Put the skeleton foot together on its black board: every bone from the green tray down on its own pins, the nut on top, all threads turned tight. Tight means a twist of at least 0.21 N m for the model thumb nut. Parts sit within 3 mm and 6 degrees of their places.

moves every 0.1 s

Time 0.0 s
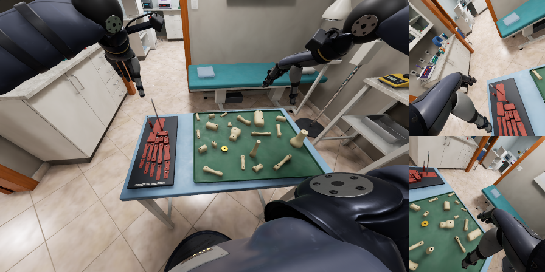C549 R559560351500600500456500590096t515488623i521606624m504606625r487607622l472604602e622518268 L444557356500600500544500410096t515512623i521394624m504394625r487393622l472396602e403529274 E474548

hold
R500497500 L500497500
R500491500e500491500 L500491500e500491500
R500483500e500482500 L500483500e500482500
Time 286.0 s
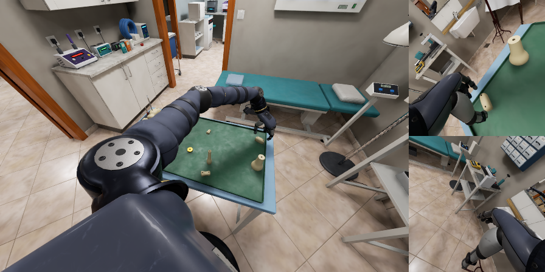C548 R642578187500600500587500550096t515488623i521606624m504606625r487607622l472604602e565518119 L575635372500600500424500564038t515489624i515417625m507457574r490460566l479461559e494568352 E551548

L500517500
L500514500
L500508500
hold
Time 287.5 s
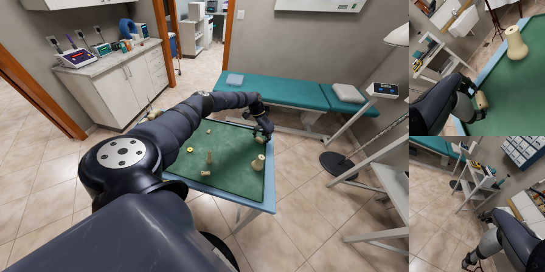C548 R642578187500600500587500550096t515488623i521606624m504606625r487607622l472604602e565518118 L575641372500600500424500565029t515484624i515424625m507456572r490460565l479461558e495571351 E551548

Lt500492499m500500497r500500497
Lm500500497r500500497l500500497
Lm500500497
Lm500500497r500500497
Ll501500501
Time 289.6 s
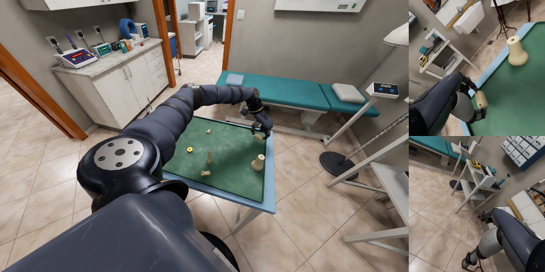C548 R642578187500600500587500550096t515488623i521606624m504606625r487607622l472604602e565518118 L570634372500600500417500556028t515483624i515424625m507456567r490460560l479461555e484566355 E551548

L465497500500478500500
L460497499500475500500
L458496499500474499500
L457497499500473499500e446481497
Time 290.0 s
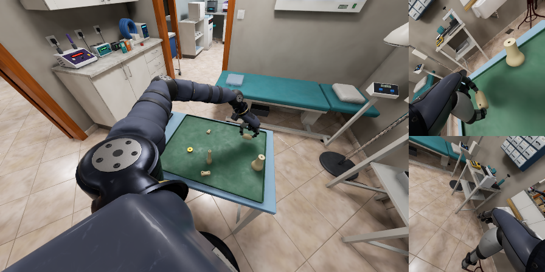C548 R642578187500600500587500550096t515488623i521606624m504606625r487607622l472604602e565518118 L554633372500600501403500524028t515483624i515424625m507456567r490460560l479461555e460560357 E551548

L457496499499473500500
L457496498499473500500
L457497498499472500500
L457497499499472500500
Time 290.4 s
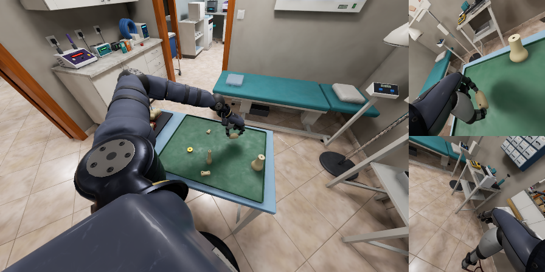C548 R642578187500600500587500550096t515488623i521606624m504606625r487607622l472604602e565518118 L535632372500600500401501483028t515483624i515424625m507456567r490460560l479461555e439554353 E551548

L457497501500472500500
L457497502500472501500
L458496503500473501500
L458496503500473500500
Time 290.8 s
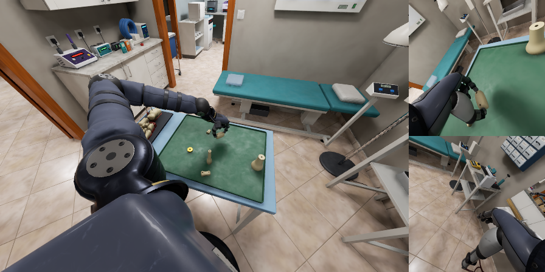C548 R642578187500600500587500550096t515488623i521606624m504606625r487607622l472604602e565518118 L517630372500600500416500445028t515483624i515424625m507456567r490460560l479461555e422555344 E551548

L458497504500472500500
L459497505500472500500
L459497506500472501500
L459497506500473501500e481504480
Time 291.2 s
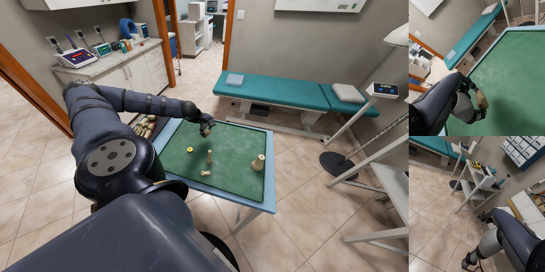C548 R642578187500600500587500550096t515488623i521606624m504606625r487607622l472604602e565518118 L499629374500600501445501416028t515483624i515424625m507456567r490460560l479461555e410555335 E551548

L459497507500473501500e481504481
L459497508500473500500e484504482
L459497509500472500500e488502485
L460497510500472501500e491503488
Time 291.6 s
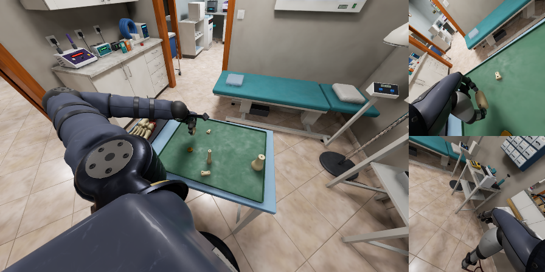C548 R642577187500600500587500550096t515488623i521606624m504606625r487607622l472604602e565518119 L481627377500600501483501401028t515483624i515424625m507456567r490460560l479461555e403556327 E551548

L461497511500473501500
L461498512500473501500
L460497513500473501500
L460497514500473500500
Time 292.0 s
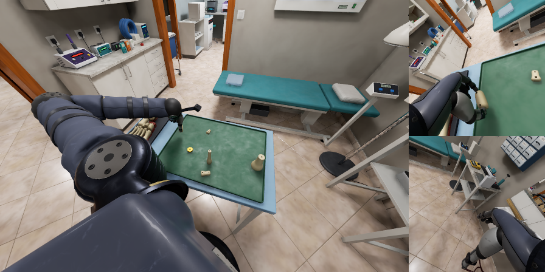C548 R642578187500600500587500550096t515488623i521606624m504606625r487607622l472604602e565518118 L464626382499600501524501403028t515483624i515424625m507456567r490460560l479461555e400557323 E551548

L461497514500472500500
L461497514499472501500e500505499
L462496515500473501500
R500500500 L462497515500473501500
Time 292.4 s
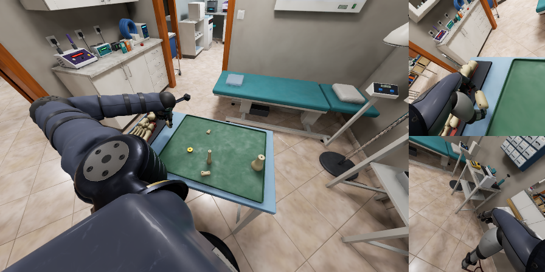C548 R642578187500600500587500550096t515488623i521606624m504606625r487607622l472604602e565518118 L447625388499600500561501421028t515483624i515424625m507456567r490460560l479461555e399559321 E551548

L461497515500473501500
L461496515500473500500
L462496515500473500500
L463497515500474501500
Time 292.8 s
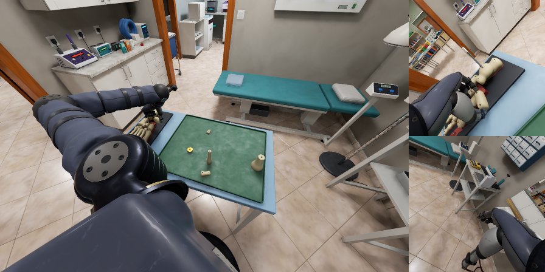C548 R642578187500600500587500550096t515488623i521606624m504606625r487607622l472604602e565518118 L430624395499600500587500451028t515483624i515424625m507456567r490460560l479461555e400559323 E551548

L466499513500476501500
L476508509500483501500e507502509
L487515505500491501500
L495511502
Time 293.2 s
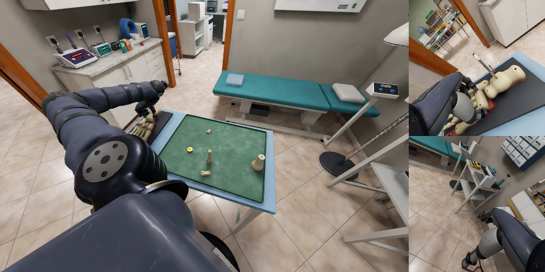C548 R642577187500600500587500550096t515488623i521606624m504606625r487607622l472604602e565518118 L420626399499600499597501476028t515483624i515424625m507456567r490460560l479461555e403558327 E551548

L498504500500499500500
hold
hold
L502502500501500501500
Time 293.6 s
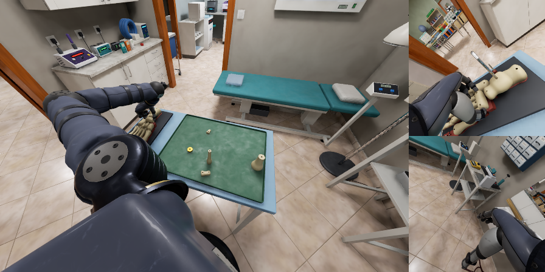C548 R642577187500600500587500550096t515488623i521606624m504606625r487607622l472604602e565518119 L419627399499600499597501477028t515483624i515424625m507456567r490460560l479461555e403558327 E551548

L502504501
L501505501
L500504500
L500503499
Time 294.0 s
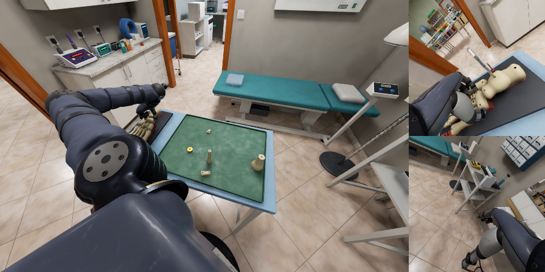C548 R642577187500600500587500550096t515488623i521606624m504606625r487607622l472604602e565518118 L419629399498600500597502477028t515483624i515424625m507456567r490460560l479461555e404558328 E551548

L500503499
L500502500
hold
hold
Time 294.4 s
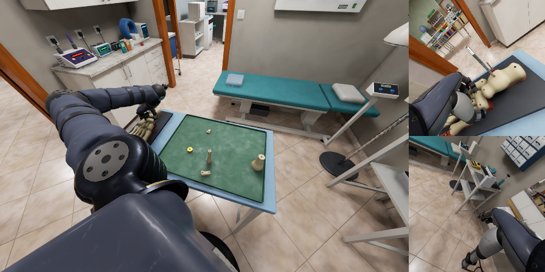C548 R642577187500600500587500550096t515488623i521606624m504606625r487607622l472604602e565518118 L419630399498600500597502477028t515483624i515424625m507456567r490460560l479461555e404558328 E551548

hold
L500502500t500496500i500504500
L500503500t500499500i500500501
L500502500t500502500i500499500
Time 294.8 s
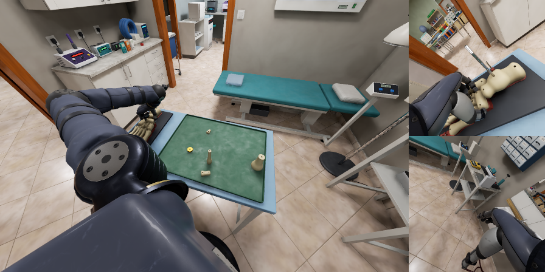C548 R642577187500600500587500550096t515488623i521606624m504606625r487607622l472604602e565518118 L419631399498600500597502477029t515483624i515423626m507456567r490460560l479461555e404558328 E551548

Lt500503500i500498500
Lt500503500i500497499
hold
L500495500m500500503r500500502l500500502
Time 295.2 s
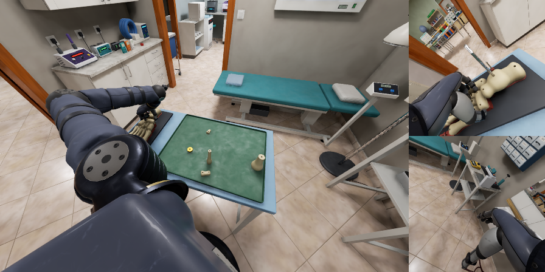C548 R642577187500600500587500550096t515488623i521606624m504606625r487607622l472604602e565518118 L419631399498600500597502477033t515486624i515421625m507456567r490460560l479461555e404558328 E551548

L500491500m500500505
L500489500m500500506
L500488500r500500502l500500502
L500486500m500500503r500500502
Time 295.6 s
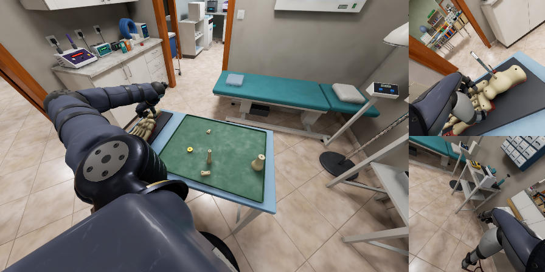C548 R642577187500600500587500550096t515488623i521606624m504606625r487607622l472604602e565518118 L419627399498600500597502477034t515487624i515420625m507457573r490460562l479461558e403558327 E551548

L500485500r500500502
L500484500r500500502l500500501
L500484500r500500502
L500490500r500500502
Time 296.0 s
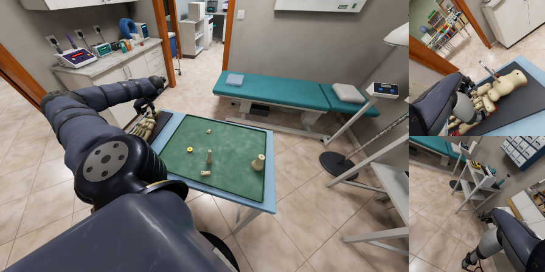C548 R642577187500600500587500550096t515488623i521606624m504606625r487607622l472604602e565518118 L419620399498600500597502477034t515487624i515420625m507457574r490460565l479461559e402558326 E551548

L500497499
hold
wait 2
Lt500503501i501496501m499500504
Lt500511502i503488502m499498521
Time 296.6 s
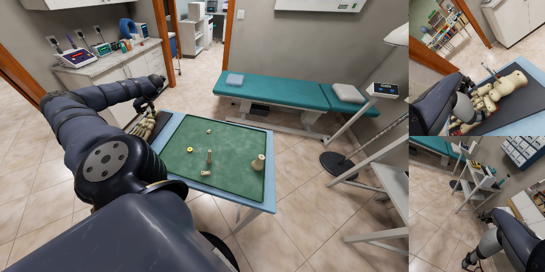C548 R642577187500600500587500550096t515488623i521606624m504606625r487607622l472604602e565518118 L419619399498600500597502477035t515487624i515419625m506457575r490460566l479461559e402558326 E551548

Lt500519500i505483501m498477542
Lt500521498i506481498m500445545
Lt500515497i506487497m501446529
Li504492498m502464510
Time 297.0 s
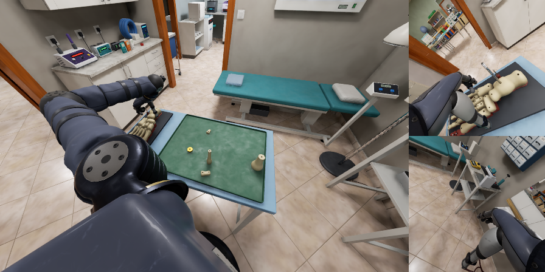C548 R642577187500600500587500550096t515488623i521606624m504606625r487607622l472604602e565518118 L419619399498600500597502477090t515509624i521397625m505412626r490460566l479461559e402558326 E551548

Lm501482500
hold
hold
hold
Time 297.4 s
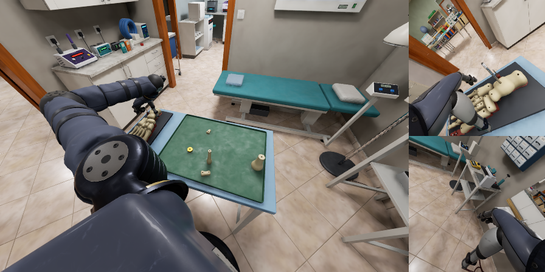C548 R642577187500600500587500550096t515488623i521606624m504606625r487607622l472604602e565518118 L419619399498600500597502477096t515512623i523394624m506394626r490460566l479461559e402558326 E551548

L505498500t500491501i500504501m500504499
L509497499500501500500t500483501i500512501m500512499
L512497498t500484501i500512501m500512500
L513499498500501500500t500486500i500512500m500513500
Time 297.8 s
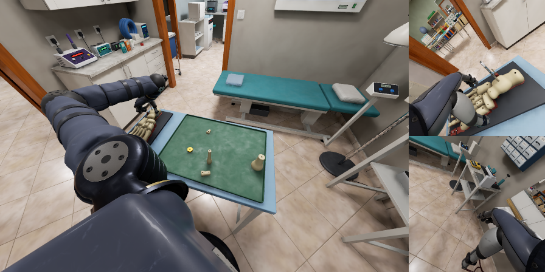C548 R642577187500600500587500550096t515488623i521606624m504606625r487607622l472604602e565518118 L422618399498600500597502476083t515500624i523403626m506402625r490460566l479461559e403558327 E551548

L518500498t500486500i500511500m500513500
L523501497500502500500t500486500i500511500m500512500
L532501496500503500500t500486500i500511500m500512500
L541501495500504500500t500489500i500511500m500512500
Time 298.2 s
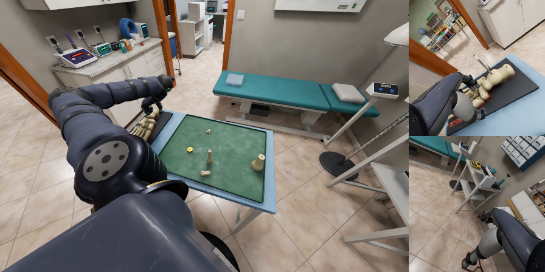C548 R642577187500600500587500550096t515488623i521606624m504606625r487607622l472604602e565518118 L431618398498600500596502474052t515483624i523417626m506417625r490460566l479461559e406557331 E551548

L551501494500504499500i500512500m500512500
L558503494500504499500t500499500i500507500m500505500
L561506493499505499500t500499500i500506500m500505500
L561508493499505500500i500501500m500501500
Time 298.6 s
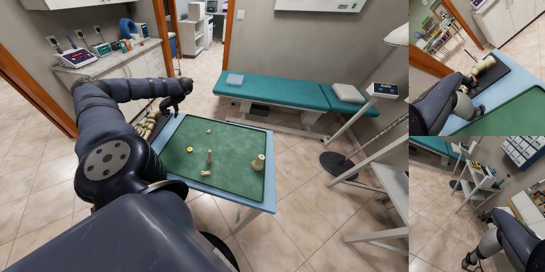C548 R642577187500600500587500550096t515488623i521606624m504606625r487607622l472604602e565518118 L456620395499600500594501467032t515476624i523429626m506429625r490460566l479461559e417554341 E551548

L560510493500505500500t501494499i500503499m500503499r500500498l500499498e540494526
Re499498500 L559512493500505499500t501500500i500502500m500501500r499500500l501500500e544492524
L559515493500505499500t501496499i500504499m500502499r500500499l500500499
L558516494500505499500t500500501i501500500m500500501r500500501l500500501
